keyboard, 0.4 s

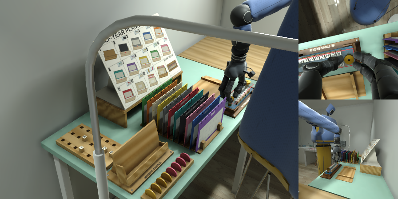R 367 779 1193, -1 100 -1, -80 -1 -60, 25, tips 0 -24 176, 15 23 178, -15 23 178. Base. Camera 856, 0 56 83, 100 0 0

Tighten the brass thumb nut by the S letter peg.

> a2 w1 q40 z2 thumb 0 -1 1 middle 0 1 0
